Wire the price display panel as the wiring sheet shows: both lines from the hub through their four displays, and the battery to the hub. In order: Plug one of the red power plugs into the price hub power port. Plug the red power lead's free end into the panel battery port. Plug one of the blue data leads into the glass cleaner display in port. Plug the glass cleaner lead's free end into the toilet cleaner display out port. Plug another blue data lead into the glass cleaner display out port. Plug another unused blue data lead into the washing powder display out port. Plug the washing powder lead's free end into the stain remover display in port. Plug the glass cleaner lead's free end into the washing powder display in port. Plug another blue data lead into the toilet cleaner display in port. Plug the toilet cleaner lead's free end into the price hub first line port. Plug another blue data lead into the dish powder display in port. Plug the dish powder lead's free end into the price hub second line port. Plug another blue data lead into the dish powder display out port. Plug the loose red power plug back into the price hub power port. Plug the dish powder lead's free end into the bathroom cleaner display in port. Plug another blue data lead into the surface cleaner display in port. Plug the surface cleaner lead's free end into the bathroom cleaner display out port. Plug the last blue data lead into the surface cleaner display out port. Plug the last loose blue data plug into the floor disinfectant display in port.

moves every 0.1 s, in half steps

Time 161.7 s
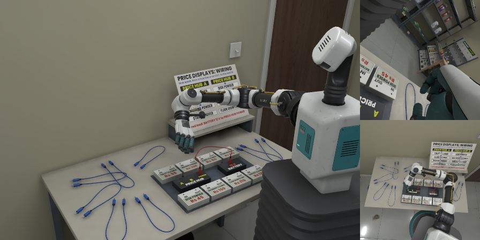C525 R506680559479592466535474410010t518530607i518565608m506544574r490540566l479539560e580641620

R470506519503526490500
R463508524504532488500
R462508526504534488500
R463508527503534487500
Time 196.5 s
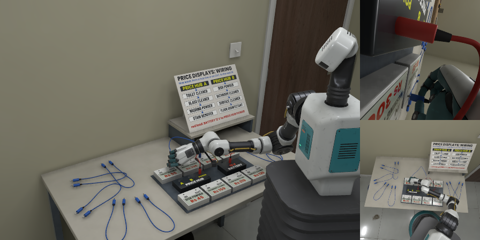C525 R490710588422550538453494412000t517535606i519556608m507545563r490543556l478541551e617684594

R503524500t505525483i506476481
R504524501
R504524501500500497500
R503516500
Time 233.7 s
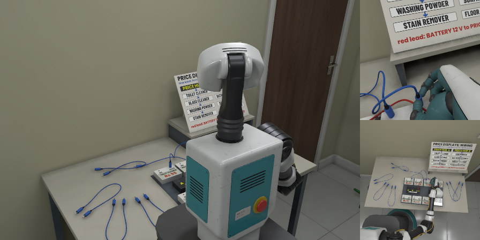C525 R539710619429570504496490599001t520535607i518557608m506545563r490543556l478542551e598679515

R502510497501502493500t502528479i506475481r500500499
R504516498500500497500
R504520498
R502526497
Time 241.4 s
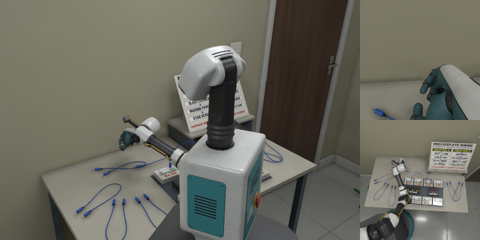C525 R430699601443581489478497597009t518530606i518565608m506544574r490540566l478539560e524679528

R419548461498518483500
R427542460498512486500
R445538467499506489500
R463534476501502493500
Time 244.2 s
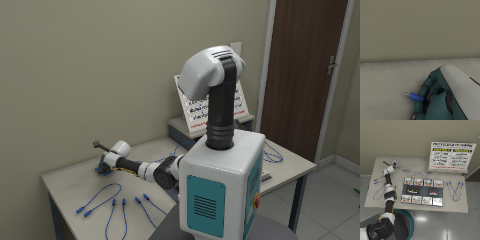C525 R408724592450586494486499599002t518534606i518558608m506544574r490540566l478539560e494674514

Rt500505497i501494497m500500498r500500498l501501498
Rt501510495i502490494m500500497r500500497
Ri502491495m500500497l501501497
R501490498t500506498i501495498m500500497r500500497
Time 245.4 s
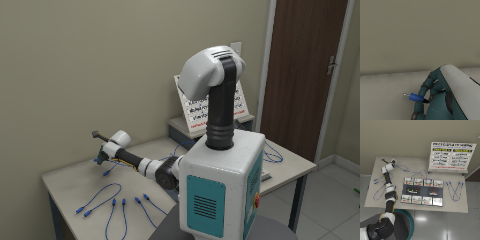C525 R408712592450586493486500599001t517534606i519556607m506544564r490541557l478542552e495674514

hold
hold
Rr500502499
R502492497
R505472497
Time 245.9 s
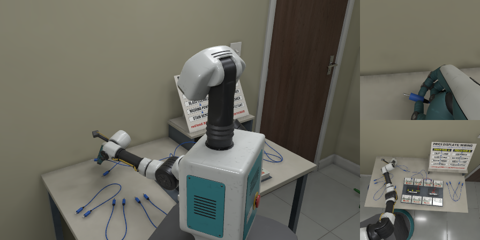C525 R408712592450586493486500599001t517534606i519556607m507545563r490543556l478542551e495675514

R513450500501500498500
R532430505502500494500
R555426511504500488500
R577438515508500483500t501505497
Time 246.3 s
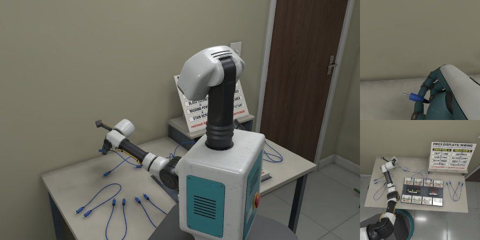C525 R415700593453588495486498599001t517534606i519556607m507545563r490543556l478542551e499676517

R592456516509500479500t501507497i501494497
R597476516510500477500t501508496i501493496
R600484515511498476500t501509496i502491496
R601494514511498473500t501510495i502490495
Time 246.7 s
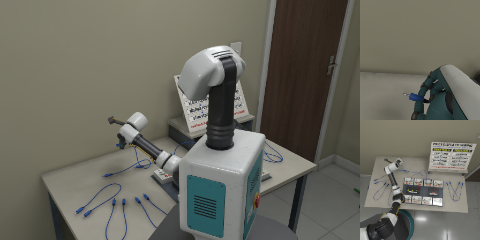C525 R438694598469595503485492599001t518535606i520556608m507545563r490543556l478542551e511679521

R601494514512498471500t501511494i502490494
R600496512514498470500
R601498511515496468500t501509495i501491495
R601500508513496467500t501511494i500490494
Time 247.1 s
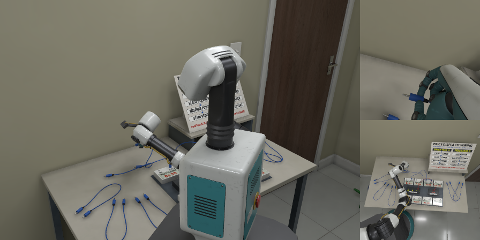C525 R459694601490599512481486597001t517535606i520556607m507545563r490543556l478542551e526682525

R597498506513496467500t502511494
R593496505513494467500t502509495i501492495
R586496501513492467500t501508496i501493496
R580494502512492466500t501504498i501496498l500500499
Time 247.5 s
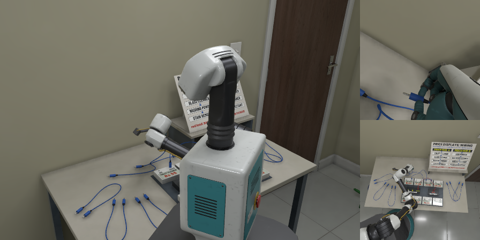C525 R479694602513597522473482594001t518535606i519556607m507545563r490543556l478542551e542680529

R576494501513492464500
R571492500514490466500
R565492498513490467500
R561492497510490467500
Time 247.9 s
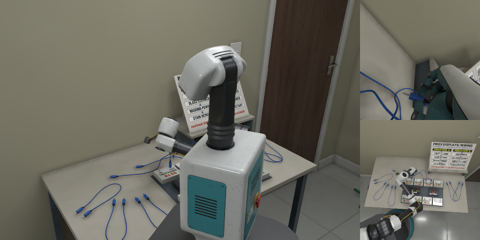C525 R494693603533588532462481590001t518534606i519556608m507545563r490543556l478542550e556676531

R557494496510490467500
R551492497512488466500
R547492496512486466500
R541496497510486467500
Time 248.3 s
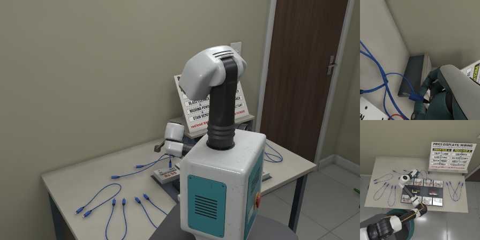C525 R506692603550575543449485585001t518534606i519556608m507545563r490543556l478542550e567671532

R540498498510486467500
R537502498508486468500
R534506499508486468500
R530514501508486471500
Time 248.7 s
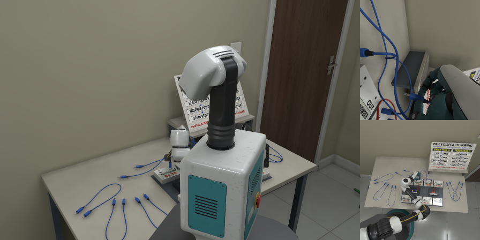C525 R514693604560560553438493578001t518534606i519556608m507545563r490543556l478542550e574666533

R527522501508486473500
R522534502506490479500
R514540501504494488500
R506526499
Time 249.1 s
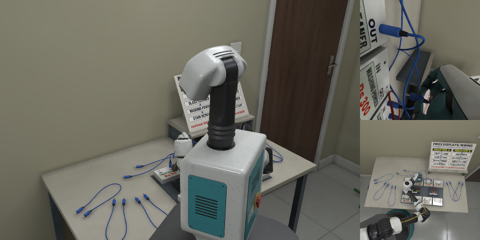C525 R518700605564550559433498574001t518534606i519556608m507545563r490543556l478542550e577668529

R501510498501498498500
hold
hold
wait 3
R496496499
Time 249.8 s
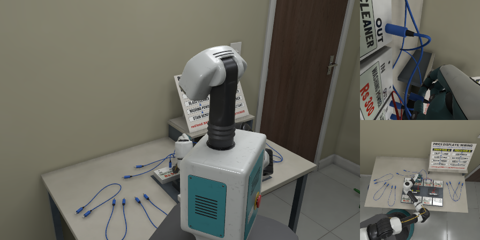C525 R518700605563549560432498574001t518534606i519556608m507545563r490543556l478542550e577669528

hold
hold
R498496499
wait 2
R500506500501502498500
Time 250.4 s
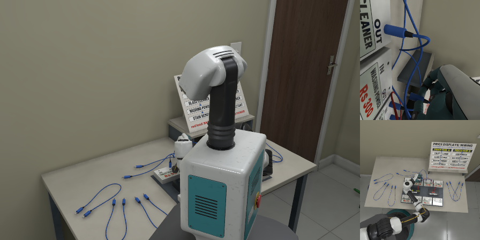C525 R518700605563549560432498574001t518534606i519556608m507545563r490543556l478542550e577670528

R499516502502502497500
R499524502
R498522499
R498516499
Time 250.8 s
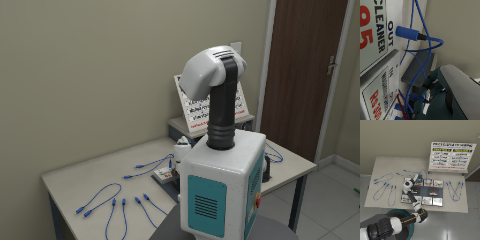C525 R518704605565548560433498574001t518534606i519556608m507545563r490543556l478542550e574675524

R498512499
R498508499
R500508497
R501506498
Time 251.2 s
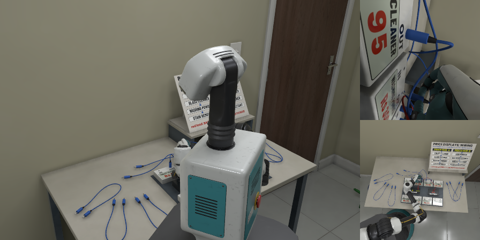C525 R518707605565548560433498574001t518534606i519556608m507545563r490543556l478542550e573677522

R500506500
hold
R500502497t501507497i501493497
Rt501508497i501492496
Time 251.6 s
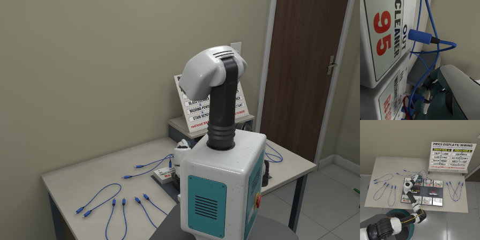C525 R518708605565548560433498574001t517535606i519557608m507545563r490543556l478542550e573677522

Rt501509496i501491495
Rt501510496i501490495
R498496499t502512495i502489494
R500486497
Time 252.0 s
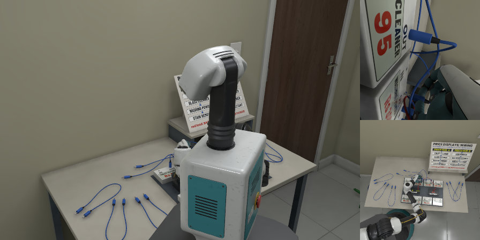C525 R518708605564548560433498574000t517535606i519556608m507545563r490543556l478542550e573677522

R500482497t502511494
Rt502508496i500491496
Rt501505497i498494497
R498496499
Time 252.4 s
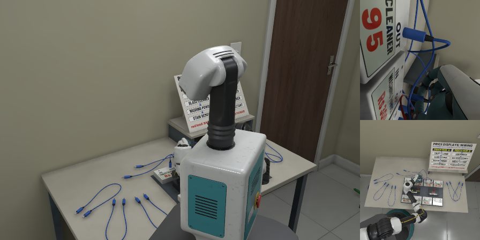C525 R518706605565548560433498574001t517535606i520556608m507545563r490543556l478542550e574676523

hold
R498496499
hold
R497500500502498501500
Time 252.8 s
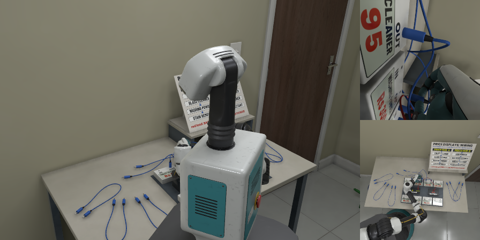C525 R518706605565548560433498574001t517534606i519556608m507545563r490543556l478542550e574676523

R499502502
R500504500
R498506499
R498506499
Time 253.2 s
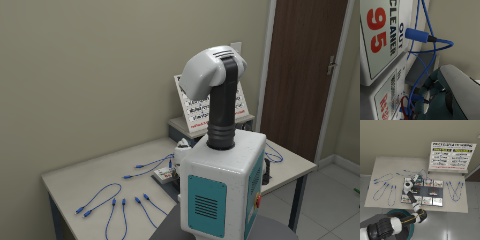C525 R518707606564548560432497574001t517534606i519556608m507545563r490543556l478542550e574677522

R498506499
hold
hold
hold
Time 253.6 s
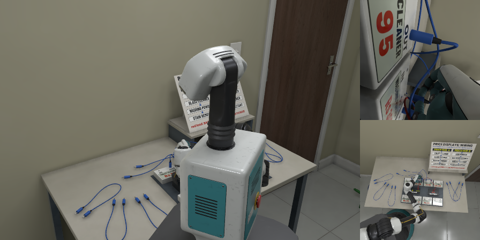C525 R518708606564548560432497574001t517534606i519556608m507545563r490543556l478542550e573677522

R498498496503500505500t502509496i502491496m500500501r500499501l501500501
R496500492505500509500t502513493i502488493
R498502493504500508500t502514493
R499506494502500507500t502516491i501485490m500500499
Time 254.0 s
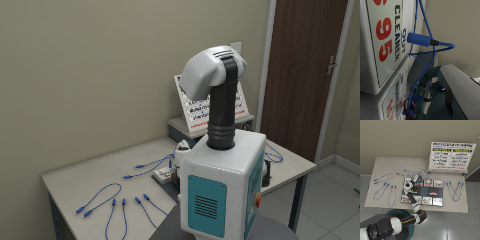C525 R517708605561549562433492573001t517535606i524556609m506545564r490543557l478542551e574677521

R502510494502500504500t503519489i499483488r500501499
R502514494502500504500t505520487i500480485
R501516496t506522485i504478483
R501518496t507525483i506476481
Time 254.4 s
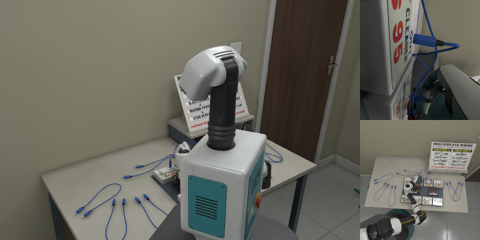C525 R517711605560550563433488573000t514536606i518556608m507545563r490543556l478542551e575678520

R500520497t507526482i506475480
R500522497
hold
hold
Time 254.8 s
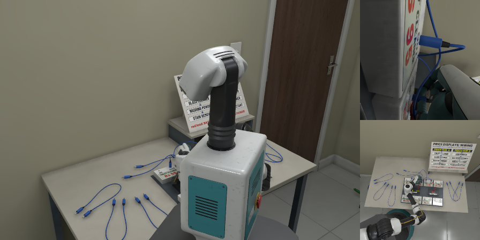C525 R517712605560550563433488573000t513537606i518557609m507545563r490543556l478542551e574679519

R500506500
R500500500
R499496502
R499494502
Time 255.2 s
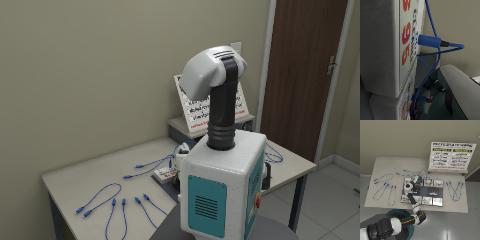C525 R517712605560550562433489573000t514536606i519557609m507545563r490543556l478542551e574679519

R499494502
hold
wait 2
R498496499
Rt505519488i504481486m500500503r500499502l500499501
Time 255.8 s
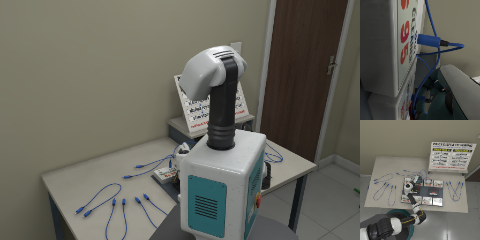C525 R517712605560550562433489573000t514536606i519556609m507545563r490543556l478542551e574679519

Rt504505496i501495495m500499506r500499503l501498505
Rt503495501i499506499m500501508r500497508
Rt503493502i499508499m500499508l500499506
Rt503493502i499509500m500498504
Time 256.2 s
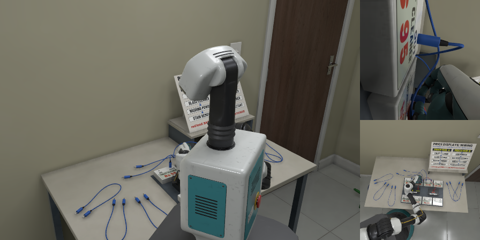C525 R517712605560550562433489573006t517532607i518561607m507544571r490540563l479540557e574679519

Rt501495500i499504500m500499503r500500502l500499502
Rt501497499r500500502l500500501
Ri500499500
R493492492
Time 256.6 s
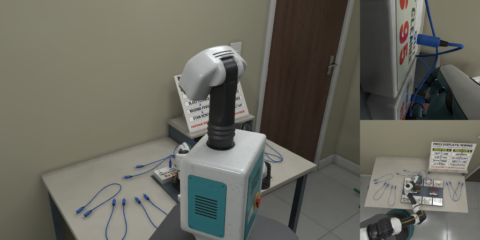C525 R517712605560550562433489573012t518527606i517565607m507543574r490540566l478539559e574679519

R488486486t500501500
R479478478
R475472473
R479462475t500501500
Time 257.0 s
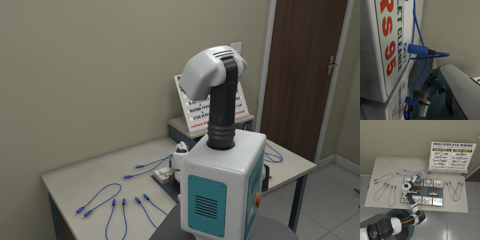C525 R514708601560550562433489573011t518528606i518565607m507543574r490540566l478539559e572681518

R484452482
R490438487501498498500t499501500
R496428489500498497500
R499434492498498496500
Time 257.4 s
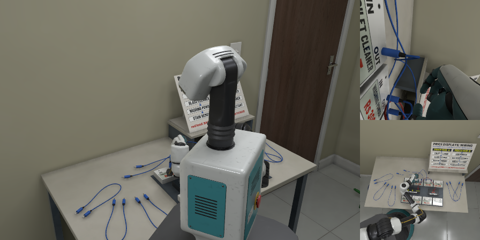C525 R512698599559550563432489573010t518529606i518565607m507543574r490540566l478539559e574677522

R501450496498498496500
R500470497
R500488497498500499500
hold
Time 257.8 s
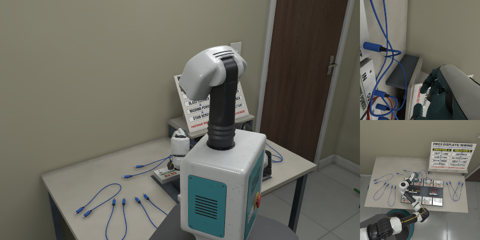C525 R512690598560550563431491572010t517529606i518565607m507543574r490540566l478539559e576671527

R498498499
hold
R498492499
R498480499e502482501
R498462499502500501500e500468497
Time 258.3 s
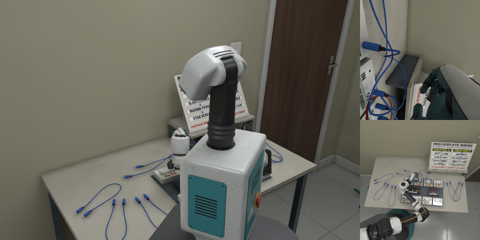C525 R512689598560550563431492572010t517529606i518565607m507543574r490540566l478539559e576669528

R498446499e500456497
R500444497e500452500
R500448497e500454500
R497454498e498460496
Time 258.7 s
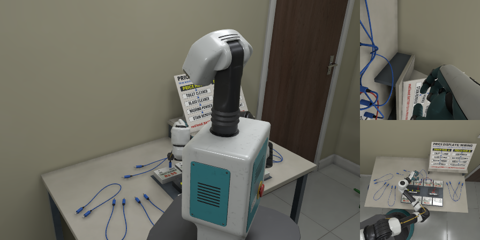C525 R512678598559550563431491572010t517529606i518565607m507543574r490540566l478539559e576660528

R497460498e498464493
R498464499e498466493
R498472499e497470488
hold
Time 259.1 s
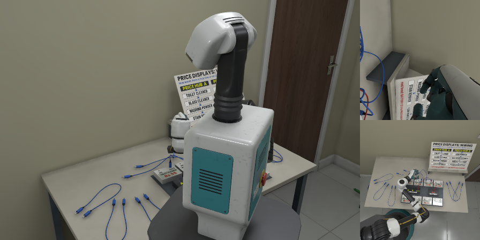C525 R512671598560550563431491572010t517529606i518565607m507543574r490540566l478539559e575654526

hold
R500502497498500499500
hold
hold
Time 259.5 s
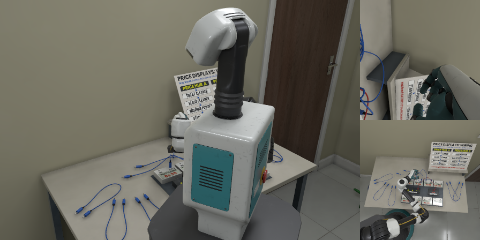C525 R512671598560550563431492572010t517529606i518565607m507543574r490540566l478539559e575654525

R496498499
R491506498497500508500
R484518498492502514500
R474528497487502523500
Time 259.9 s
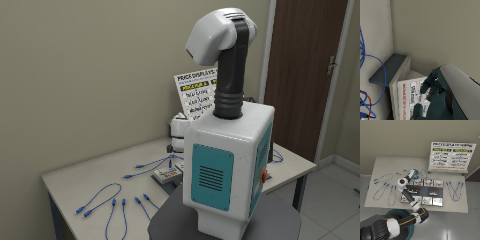C525 R511673598557554561432490572010t517529606i518565607m507543574r490540566l478539559e574655524

R467534494485502529500
R463530492482504532500
R463528489482504532500
R461524487482504532500
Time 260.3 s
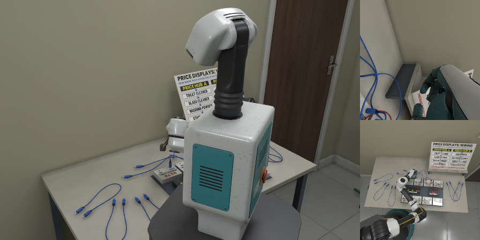C525 R504680597547570553436486575010t517529606i518565607m507543574r490540566l478539559e570658523

R461522485482504532500
R460518483482504532500
R458514482482504532500
R459512481481506531500
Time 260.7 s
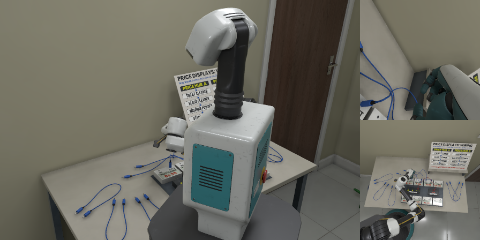C525 R495686593528587541443481580010t517529606i518565607m507543574r490540566l478539559e568660522

R458512479481506531500
R458510479480506532500
R458508479481506531500
R456506478481506531500
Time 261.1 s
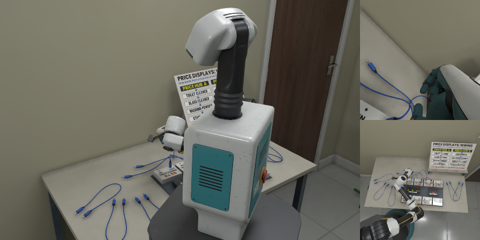C525 R487689589512595528450481584010t517529606i518565607m507543574r490540566l478539559e565661521

R456506478479506530500
R456506478479506530500
R456506478479508530500
R455506480478508528500
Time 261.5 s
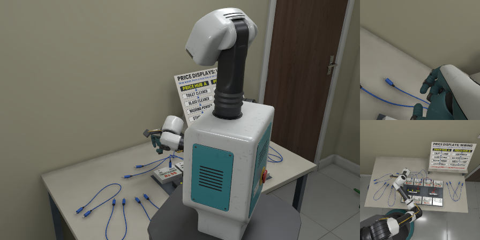C525 R476691584489599512459484590010t517529606i518565607m507543574r490540566l478539559e562663520

R455508483478508528500
R454510484478508528500
R454514487481508528500
R449522490479510530500
